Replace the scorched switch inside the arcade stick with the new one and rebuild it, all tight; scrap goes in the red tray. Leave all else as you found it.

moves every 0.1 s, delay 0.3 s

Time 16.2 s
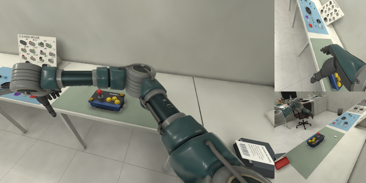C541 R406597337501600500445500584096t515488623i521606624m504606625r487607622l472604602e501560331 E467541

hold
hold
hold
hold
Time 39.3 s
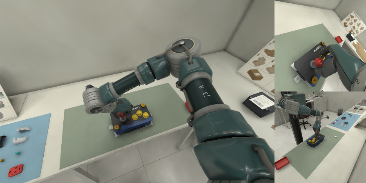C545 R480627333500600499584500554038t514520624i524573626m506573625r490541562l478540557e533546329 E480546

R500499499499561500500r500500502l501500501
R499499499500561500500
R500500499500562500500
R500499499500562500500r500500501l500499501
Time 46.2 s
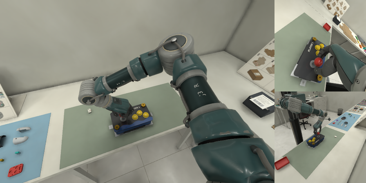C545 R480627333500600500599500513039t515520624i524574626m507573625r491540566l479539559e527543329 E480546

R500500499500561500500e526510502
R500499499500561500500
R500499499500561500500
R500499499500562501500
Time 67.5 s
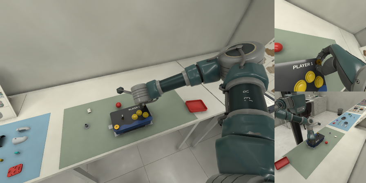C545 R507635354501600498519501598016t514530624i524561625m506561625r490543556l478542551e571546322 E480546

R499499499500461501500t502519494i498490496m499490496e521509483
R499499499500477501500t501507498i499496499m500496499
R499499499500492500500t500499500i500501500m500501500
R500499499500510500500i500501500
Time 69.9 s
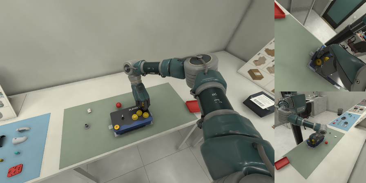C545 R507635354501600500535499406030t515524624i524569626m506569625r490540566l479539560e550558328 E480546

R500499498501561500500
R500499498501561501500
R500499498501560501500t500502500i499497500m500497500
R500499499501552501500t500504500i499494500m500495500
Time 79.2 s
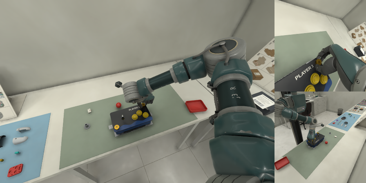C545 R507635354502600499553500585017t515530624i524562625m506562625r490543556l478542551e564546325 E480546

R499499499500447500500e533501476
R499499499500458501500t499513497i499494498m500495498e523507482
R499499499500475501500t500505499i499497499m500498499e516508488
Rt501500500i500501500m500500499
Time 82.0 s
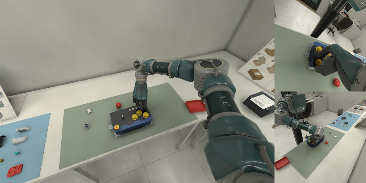C545 R507635354501600500485500401029t515525625i523568625m506569625r490540566l478539559e561561326 E480546

R499499498501554501500t500506500i500495500m500495500
R499499498501543501500
R498499498501526501500t500505500i500495500m500495500
R499499498501511501500t500500499i500499500m500495500
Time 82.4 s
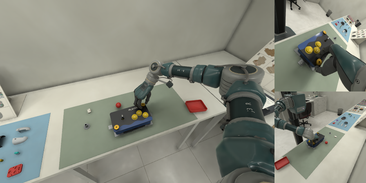C545 R507635354502600499414501448028t515525625i523568625m506569625r490540566l478539559e580561317 E480546

Rt501503499i500499500m500499500
Rt501511497i500496498m500498498r500500499l501500499
Rt502517496i499493498m500495497r500500497l501500497
R499500498500491499500t502517495m500494497
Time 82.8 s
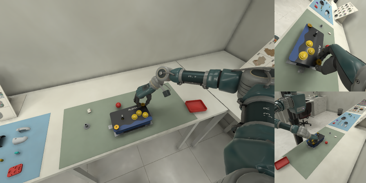C545 R507635354501600499401501488020t514529625i524564626m506563626r490540566l478539559e588559312 E480546

R499499498500479499500i499493498r500500497l500500497
R498500498500464500500m500493498r500500497
R499500498500452500500t502516495i499492498l500501498
R499499498499445500500r500500497l501501498
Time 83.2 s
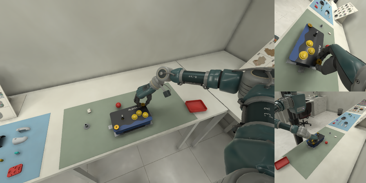C545 R507635354501600500401501484017t515531624i524563625m506563625r490540563l479539557e588559312 E480546

R499499498499443499500m500493497l500501498e452503524
R499500498500443499500t501517495r500501497l500501498
R499499497500442499500
R500499497499442499500
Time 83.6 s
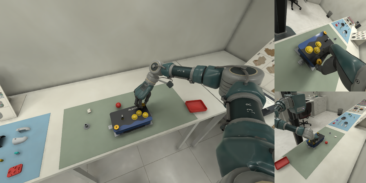C545 R507635354501600500428500430017t515531624i524563625m506563625r490540560l479540554e576562319 E480546

R500499498499443499500m499494498r500501499l500501499
R500499498500443499500e470493507
R499499498500443500500e476486505
R499499498500442499500r499501499e480479504
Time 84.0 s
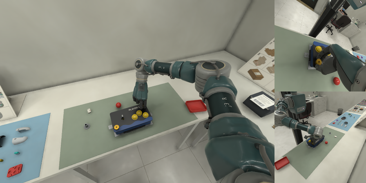C545 R507635354500600500501500400017t516531624i524563625m506562625r490541557l479541552e558562326 E480546

R500499498500442499500
R500499499500443499500
R500499499500443500500e504483499
R500499499501443500500
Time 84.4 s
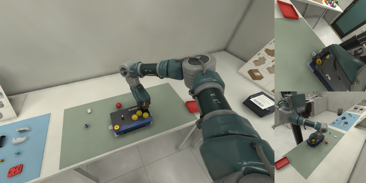C545 R507635354500600499572499431017t516531624i524563625m506562625r490542556l478542551e548557329 E480546

R500499499500443500500
R500499499500447500500e522492495
R500498499500452500500
R500498499500456500500
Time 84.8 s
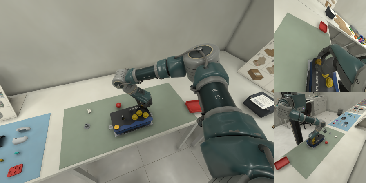C545 R507635354501600499600499505017t516531624i524563626m505562625r490542556l478542551e549550329 E480546

R500498499500457500500
R500498499500462500500
R499498499500470500500e528503490
R499498499500482500500
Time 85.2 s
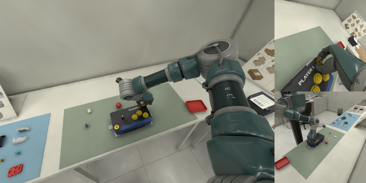C545 R507635354501600499573500569017t515531624i524563626m505563625r490542556l478542551e559546326 E480546

hold
hold
R499500499501500500500t500516495i498491497r500501500
hold
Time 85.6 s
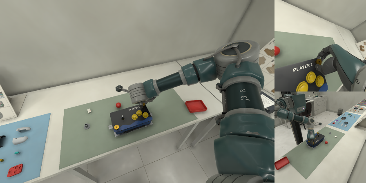C545 R507634354502600499537501593017t515531624i524563626m505563625r490542556l478542551e569546323 E480546

R500498499
R500494499
R499488498
R495483496
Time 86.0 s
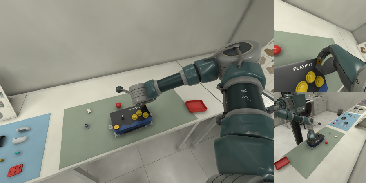C545 R507634354501600499536500593017t514531624i524563625m505563625r490543556l478542551e569546323 E480546

R490482492
R483486487
R475490481
R465491474
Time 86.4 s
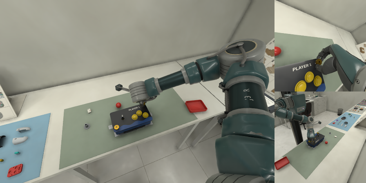C545 R506631353501600499536500593017t514531624i524563625m505563625r490543556l478542551e570544322 E480546

R457492468
R454494465
R454497464
R454499465
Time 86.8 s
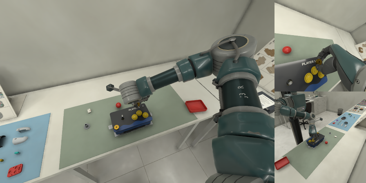C545 R497626346501600499536500593017t514531624i524563625m505563625r490543556l478542551e562542325 E480546

R453503465
R454508466
R456515466
R459524469
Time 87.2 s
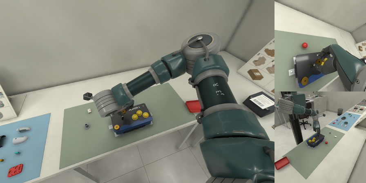C545 R479624333502600500536500593017t514531624i524563625m505563625r490543556l478542551e541543329 E480546

R463531472
R470533477t503516495m501493497
R478532482500500501500
R486528488
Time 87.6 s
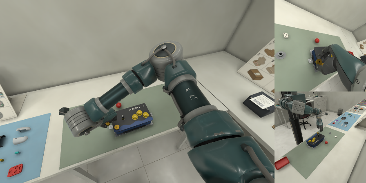C545 R461630319502600500536500593017t514531624i524563625m505563625r490543556l478542551e519550328 E480546

R493522493
R497515497
R499509499
hold
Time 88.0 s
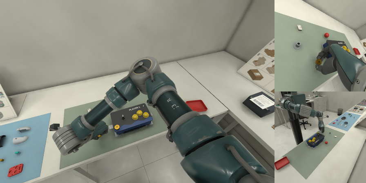C545 R451643312501600500536500593017t515531624i524563625m507563625r490543556l478542551e506560324 E480546

hold
hold
R500500499
hold
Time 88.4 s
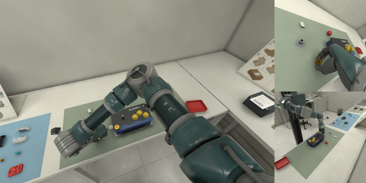C545 R450648311501600500536500593017t515531624i524563625m507563625r490543556l478542551e505563323 E480546

R500501500
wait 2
Rt501515495i499492497m499494497
Rt500507498i499496499m500497499
Rt501500500i500501500m501500500
R500500499t500499500m500501500
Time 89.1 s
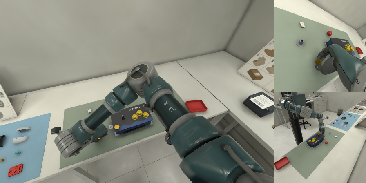C545 R450648312501600500536500593017t515531624i524563625m507563625r490543556l478542551e505563324 E480546

R500495498t500498500i500502500m500502500
R500490498500501500500t500498500i500502500m500502500
R500485499500507500500t500496500i500504500m500504500
R501483500500516500500t500494500i500505500m500506500r500499502l500498503
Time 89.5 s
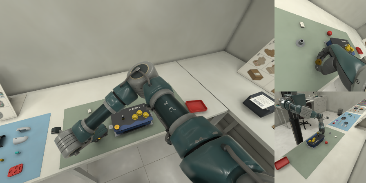C545 R450648312501600500536500593020t515530624i524564625m507564625r490543556l478542551e505563323 E480546

R503483501500530499500i500504500r500498506l500499503e492497497
R505484501500543499500r500500505l500499504e487492495
R507486501501551500500r500500502l500500503e487487495
R508487501501553500500r500500502l501498504e492488497
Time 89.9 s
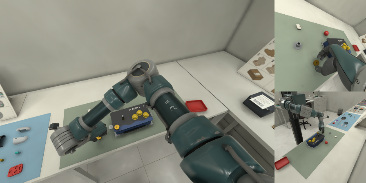C545 R451643312501600499545500589029t515525624i524568625m507569625r490542557l478542552e505561324 E480546

R509490502500554500500r500500502e499491500
R509491502500554500500r500500502l501499503
R509491502500553500500r500500502
R509492502500553500500
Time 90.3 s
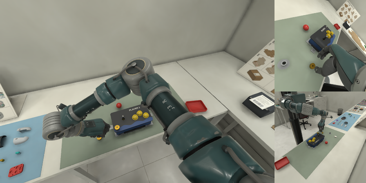C545 R454638313501600500591499542034t515522624i524571625m507571625r490541562l478540557e501558322 E480546

R509493502500553500500r500499501
R509493502500554500500r500499501
R510494502500554500500
R510494502500553500500
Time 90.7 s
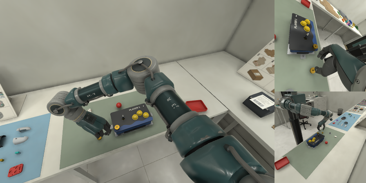C545 R457633314501600500594499467034t515522624i524571625m507571625r490541565l479539560e506559324 E480546

R511496502500553500500
R510496502500553500500
R511498503500554500500
R512498503500554500500
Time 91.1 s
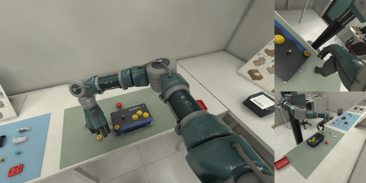C545 R461631315501600500545499411034t515522624i524571625m507571625r490540566l479539560e522561328 E480546

R513499503500553500500
R513500503501553500500
R513501503501552500500
R514501502500548500500
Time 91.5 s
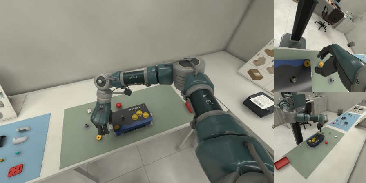C545 R465630316501600499471500404034t515522624i524571625m507571625r490540566l479539560e545561329 E480546

R512500502500538500500
R509500501500527501500
R504500501500515501500
hold
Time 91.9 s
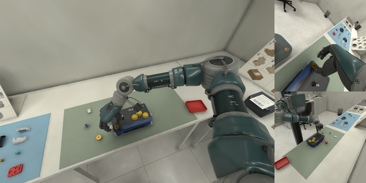C545 R471630318501600500415501448034t515522624i524571625m507571625r490540566l479539560e565557325 E480546

hold
hold
R500506499501500499500
R500512499
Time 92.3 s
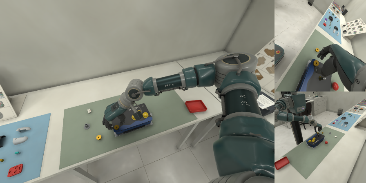C545 R473630319500600499404500471034t515522624i524571625m507571625r490540566l479539560e571554322 E480546

R499514499
R499511499t500503500i500497500m500497500
R500506498t500505500i500495500m500495500
Rt500505500i500495500m500495500
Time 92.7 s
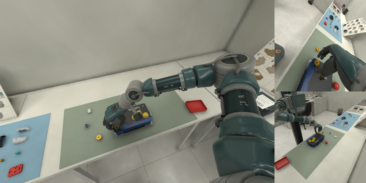C545 R473633319501600500404501471034t515522624i524571625m507571625r490540566l479539560e570555323 E480546

Rt500505500i500495500m500495500
Rt500504500i500495500m500495500
Rt500504500i500494500m500495500
Rt500504499i499497499m499498499
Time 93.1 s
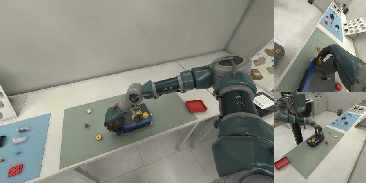C545 R473636319501600500404501471025t515527624i524566626m507567625r490540566l479539560e570556323 E480546

Rt501514496i498493498m499494497r500500498l500500498
Rt502523492i498489496m499490495r500500497
R499500499500501500500t503525491i498487495m500489495r500500497l501500497
Rt502525491i498486495m500488495r500500497
R499499499r500500497l501501497
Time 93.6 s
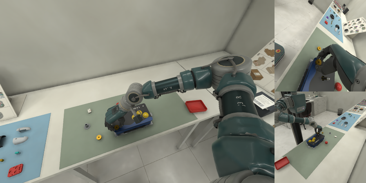C545 R473636319501600500404501471019t515530624i524563626m506563625r490540565l479539559e570556323 E480546

Rr500500497
Rr500501497l500500498
R499499499r500501497l500500498
hold
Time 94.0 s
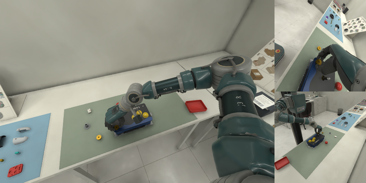C545 R473636319501600500404501472017t515531624i524562625m506562625r490540561l479539556e570556323 E480546

Rr500501498l500501498
hold
hold
R499499499500486500500m499489496r499501499l500501499
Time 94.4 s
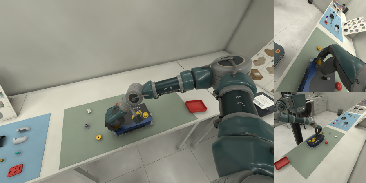C545 R473636319501600500404501472017t515531624i524562625m506562625r490542557l479540552e570556323 E480546

R499499499500471499500
R499499499500455499500
R499499499500445500500
R499499499499439500500
R499499499499438500500
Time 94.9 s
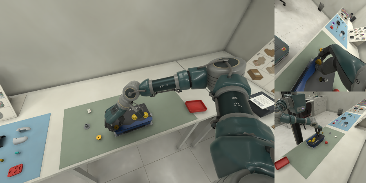C545 R473636319502600500414502448016t515531624i524563625m505562625r490542556l478542551e568558324 E480546

R499499498499437499500
R499499498500437499500
R500499498500437499500
R500499498500437499500
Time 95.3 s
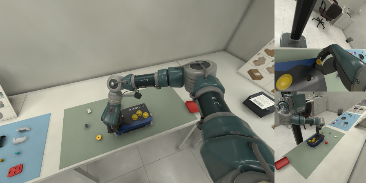C545 R473636319501600500482500402016t515531624i524563625m505562625r490542556l478542551e551563328 E480546

R500499498500437499500
R499499498500437499500t501525490r500501500e461474497
R500499499500438499500e465467496
R500498499500438499500
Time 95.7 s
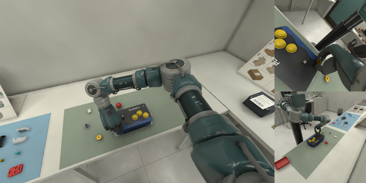C545 R474636319500600500564500424016t515531624i524562625m505562625r490542556l478542551e532563329 E480546

R500499499500437499500
R500499499501437499500
R500499499501437499500e504485500
R500499499500438499500
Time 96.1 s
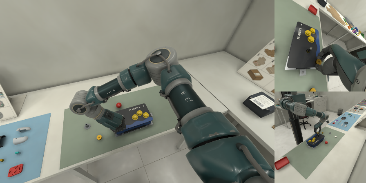C545 R474635319501600499600499500016t515531624i524563625m505562625r490543556l478542551e519553328 E480546

R500499500500438500500
R500499500500439500500
R500499499500439500500
R500499499500438499500e545484501
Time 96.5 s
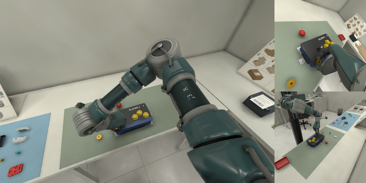C545 R474635319502600499563500578016t514531624i524562625m505562625r490543556l478542551e520546328 E480546

R500499499499438500500e569505501
R500499499499440500500e574510497
R500499499500449501500e564511493
R500499500500461501500t501518494i498490497m500492496e548512491
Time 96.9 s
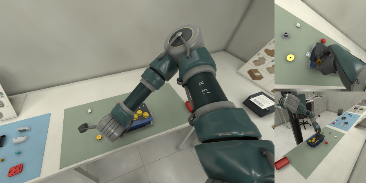C545 R474635319502600500480501598016t514531624i524562625m505562625r490543556l478542551e532538328 E480546

R499499500500479501500t500506498i499496499m500497499e532513494
R499499500500494501500t500499500i500501500m500501500e517513497
R499499500500512500500t500499500i500501500m500501500e502518501
R499499500500528500500t500499500i500502500m500502500
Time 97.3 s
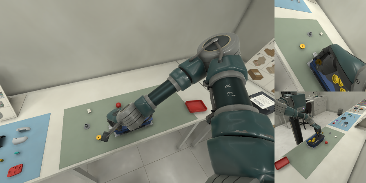C545 R473635319502600500424502565017t514531624i524562625m505562625r490543556l478542551e557543327 E480546

R499500499500544500500t500499500i500503500m500503500
R499501499500556500500t500496500i500505500m500505500r500499501l500499501e453522511
R499500499501562500500t501496500r500500503l500500503e442519508
R499500499501563500500t501498500m501502500r500498506l500499503
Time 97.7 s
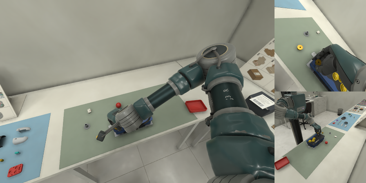C545 R473635319501600500441501581022t513528624i524564626m505564625r490543556l478542551e558550327 E480546

R500500498501563499500t501500500m501501500r500499503l501497504e447507501
R501501498500562499500r500497504l501498504
R499499499501562499500r500498504l501500502
R500500499501563499500l501500502
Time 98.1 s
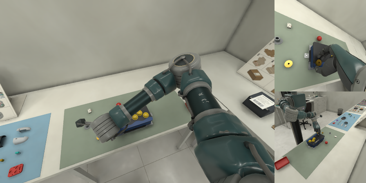C545 R474635319501600499522501598029t514524624i524569626m506568625r490541560l478541554e539558330 E480546

R500499499501563499500l500500502e471472497
R499499499500562500500r500501501l500500502
R498497500502562500500r500501501
R501502498500562500500r500501501e507501502
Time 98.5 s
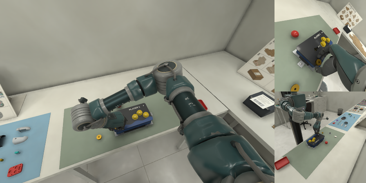C545 R474635319501600499589499545029t514525624i524569626m506569625r490539565l479539558e525565329 E480546

R501500500501562500500
R500498500501562501500
R500499499500561501500
R500500500501561501500
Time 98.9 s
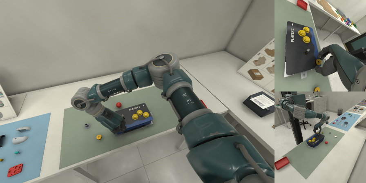C545 R474634319502600500591499460029t514525624i524569626m506569625r490540566l478539559e521557328 E480546

R500500500501562501500
R500500499501562501500
R500500499501562501500
R500500499501561501500
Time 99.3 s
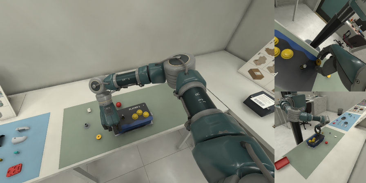C545 R474634319502600500528500404029t514525624i524569626m506569625r490540566l478539559e534559330 E480546

R500500499501559501500
R500500498501557501500t501501500i500498500m500498500
R499499498501549501500t501505500i500494500m500495500
R499499498501540501500m500495500
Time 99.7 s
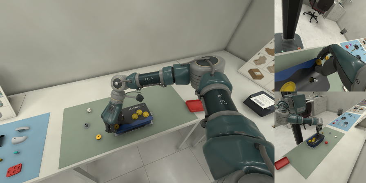C545 R474634319502600500444501417029t514525624i524569626m506569625r490540566l478539559e555559328 E480546

R499499498501524501500t500504500i500494500m500495500
R499499498500510501500t500499500i500499500m500495500
R499499498500502500500m500494500
R500500498t500504499i499496499m500498499
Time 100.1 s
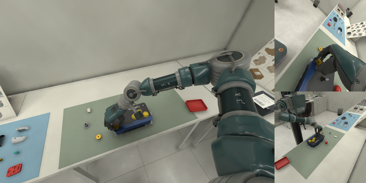C545 R473634319502600500405501468021t515528624i524564626m506564625r490540566l478539559e568553324 E480546

Rt501515496i499491498m500495497r500500498l501500499
Rt502521494i499489497m500493496r500500497l501500497
Rt502519495r500500497
Rt502519494m499492496r500500497l501500497
